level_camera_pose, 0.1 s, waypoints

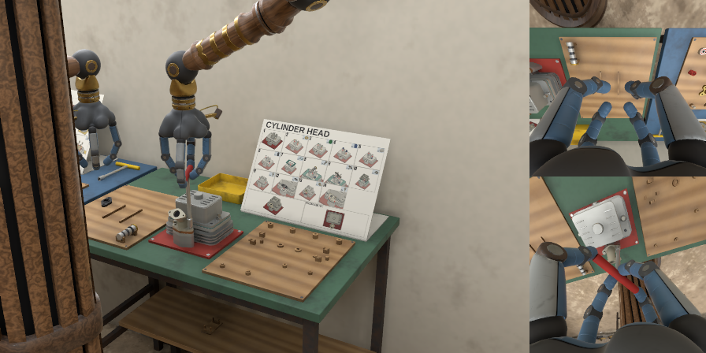R -207 591 1537, -1 100 0, -5 0 -100, 103, tips 0 -61 178, 14 0 178, 0 61 178, -13 0 178. L -494 617 1709, 0 100 0, -96 0 -28, 42, tips 0 31 179, 31 0 179, 0 -30 179, -31 0 179. Base. Camera 807, 0 36 93, 100 0 0
R448648634499600500495500400103t500500500i500500500m500500500r500500500 L376654677500600500404500472042t500500500i500500500m500500500r500500500 B500500500

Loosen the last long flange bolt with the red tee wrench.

R448648634499600500507500400088t501529492i464500472m503459486r531500476 L376654677500600500404500472041t500500499i500499499
